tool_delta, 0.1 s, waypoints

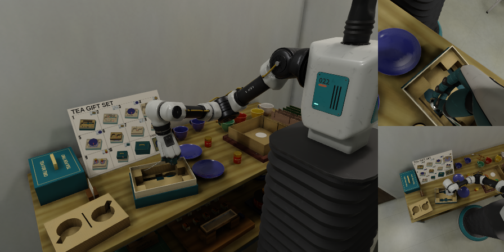R -89 571 892, -17 87 46, 51 47 -72, 0, tips 15 42 124, 24 53 125, 7 54 125, -10 43 56, -22 42 51. Base. Camera 673, -1 43 90, 100 3 0

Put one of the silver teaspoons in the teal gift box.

R497518537500494506500t503516494i497491496m499493497r500499500l500500500 B500500500
